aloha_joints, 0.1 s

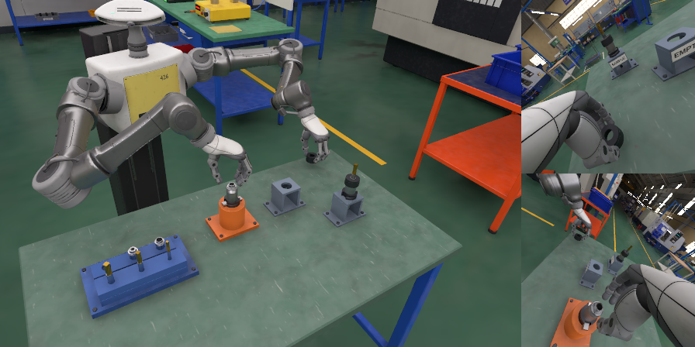R joints 66 50 -34 111 83 -84 11, 639 -119 179, 0 0 -100, 54 84 0, 33, tips 15 26 134, 25 75 136, 7 76 135, -11 76 131. L joints 61 81 -68 127 51 -62 71, 618 316 45, 0 0 -100, -100 3 0, 34, tips 14 -24 134, 26 -74 135, 6 -74 135, -11 -46 60. Torso joints 603. Base. Camera 1235 -666 774, -54 61 -58, 73 68 4
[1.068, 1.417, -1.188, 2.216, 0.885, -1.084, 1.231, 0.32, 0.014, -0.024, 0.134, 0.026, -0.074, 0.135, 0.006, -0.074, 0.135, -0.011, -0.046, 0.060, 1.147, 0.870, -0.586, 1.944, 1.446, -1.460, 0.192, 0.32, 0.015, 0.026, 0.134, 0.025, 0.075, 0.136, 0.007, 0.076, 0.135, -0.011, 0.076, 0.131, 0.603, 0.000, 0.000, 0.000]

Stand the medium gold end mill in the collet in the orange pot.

[1.154, 1.383, -1.158, 2.244, 0.944, -1.222, 1.300, 0.18, 0.016, -0.046, 0.128, 0.024, -0.062, 0.132, 0.006, -0.063, 0.131, -0.011, -0.046, 0.060, 1.119, 0.946, -0.528, 1.925, 1.519, -1.473, 0.113, 0.23, 0.016, 0.030, 0.134, 0.025, 0.070, 0.136, 0.007, 0.071, 0.135, -0.011, 0.071, 0.131, 0.603, 0.000, 0.000, 0.000]
